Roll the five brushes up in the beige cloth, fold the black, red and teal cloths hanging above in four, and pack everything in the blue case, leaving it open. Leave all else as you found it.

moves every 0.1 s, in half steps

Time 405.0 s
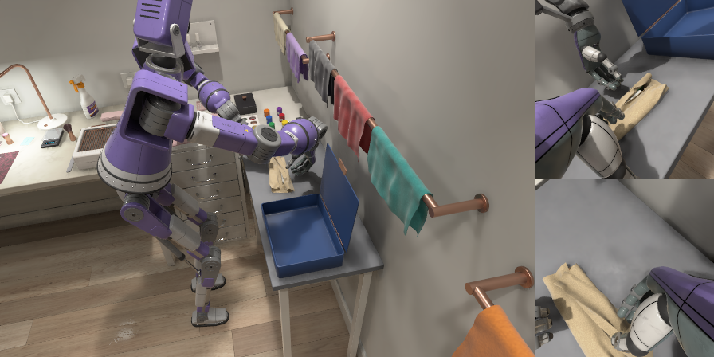C541 R510748546427567488558571540022t515528624i521565626m504565625r487565622e486676487 L470748562498600490404501527096t515512623i521396625m504394625r488393622e407682634

L429522460494508476500
L434518464495508479500e440510489
L451514472495506483500e455508490
L469510480498504489500e469506491
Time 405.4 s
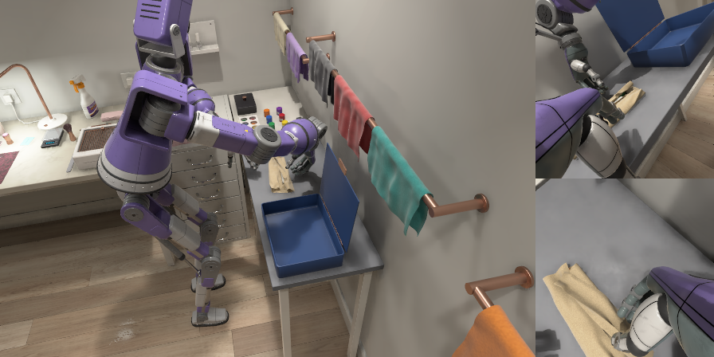C541 R510748546427567488558571540022t515528624i521565626m504565625r487565622e486676487 L459751556510599487406514532096t515512623i521396625m504394625r488393622e395684632

L483508489498502493500e481504493
L493504495
hold
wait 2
Lt505498501i500496498m500499500
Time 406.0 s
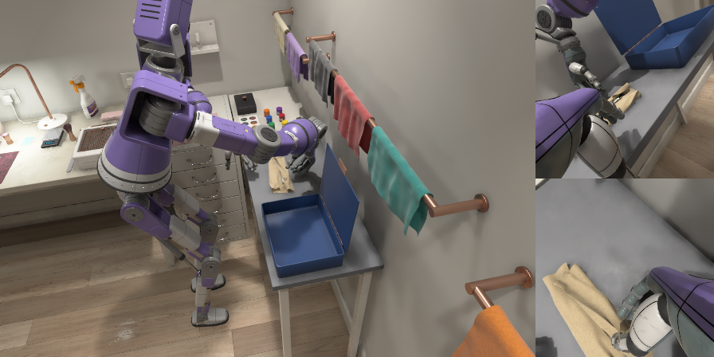C541 R510748546427567488558571540022t515528624i521565626m504565625r487565622e486676487 L457752554513598486407517532096t515512623i521396625m504394625r488393622e392684631

Lt534477502i501485493m500491499r500497499
Lt556446489i503476487m500478494r499488496
Lt551421469i505469479m500465485r497473486
Lt513414454i504475480m501470484r496470480
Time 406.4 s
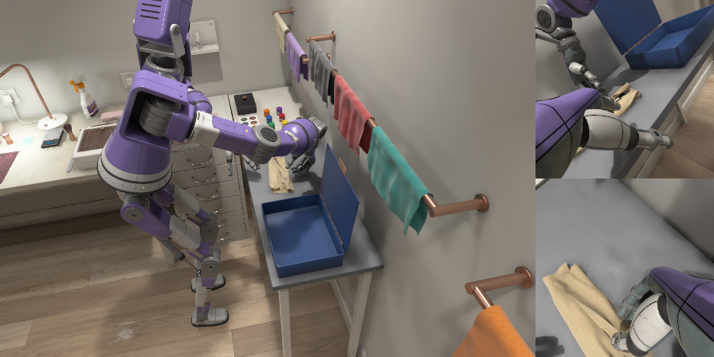C541 R510748546427567488558571540022t515528624i521565626m504565625r487565622e486676487 L457752554513598486407517532073t574460612i524375614m504369619r486378616e392684631

Lt485438463m501481487r497481486
Lm500489490r498490491
Lt489490495i501495495r499494494
Lt492496499i501494493
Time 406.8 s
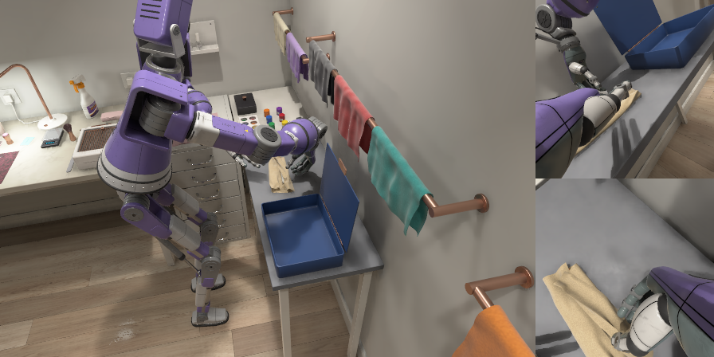C541 R510748546427567488558571540022t515528624i521565626m504565625r487565622e486676487 L457752554513598486407517532029t561400576i526362603m504349604r483358601e392684631

R500500500501500498500 L500502500
R497500503499502496500 L500508500t497498499
R493500508498506489500 L501520498i500500499
R489500513494512481500 L503534499
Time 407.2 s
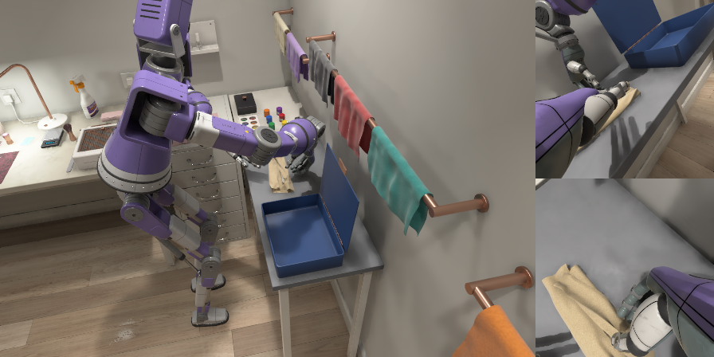C541 R509749547429570488561569539022t515528624i521565626m504565625r487565622e486676485 L457754554513598486407517532028t556396575i526359601m504347602r483355597e392685630

R485500518494514476500e508496473 L503542497i500500499
R482498519492516474500e507494479 L505548498i501496495
R482498521493516472500e504496489 L505546498
R481500523493516472500e499498496 L506540496
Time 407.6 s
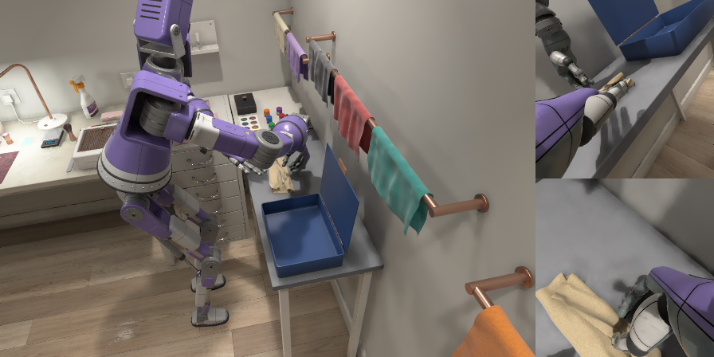C541 R507749550440579491574560530022t515528624i521565626m504565625r487565622e487676481 L458762554513598486407517532027t556396575i526361602m504347602r483355597e392690626

R481500523495516473500 L503532497
R482500521494516475500 L505524498
R485498518495514477500 L504516499
R489500513495510483500 L504510499
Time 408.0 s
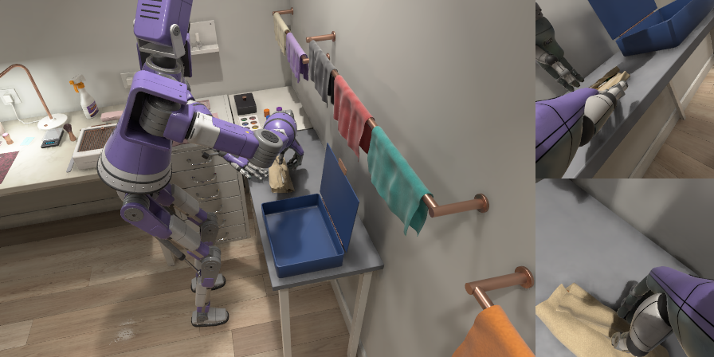C541 R504749555456590494588544517022t515528624i521565626m504565625r487565622e487676482 L459768553513598486407517532028t556396575i527360601m504347602r483355597e392693624

R494502506 L504508501i500497496
R497500501499502497500 L504504499
R500500500 L503502499
hold
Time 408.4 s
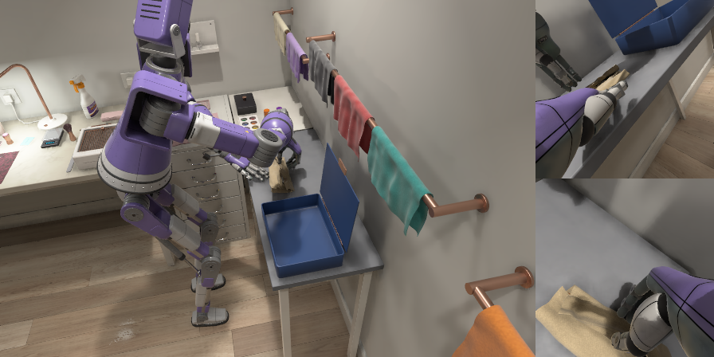C541 R503749556460592494590540514022t515528624i521565626m504565625r487565622e487676483 L460769553513598486407517532028t556396575i526360601m504347602r483355597e392693623

hold
hold
R500502500
R498506499
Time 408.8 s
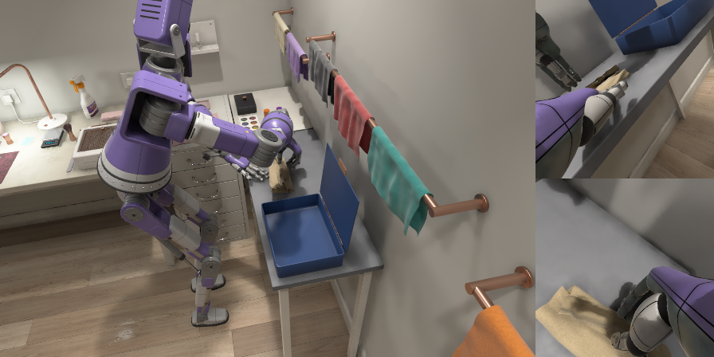C541 R503749556460591494590540515022t515528624i521565626m504565625r487565622e487676483 L460769553513598486407517532028t556396575i526360601m504347602r483355597e392693623

R498512499
R498516499
R498518499
R496518499
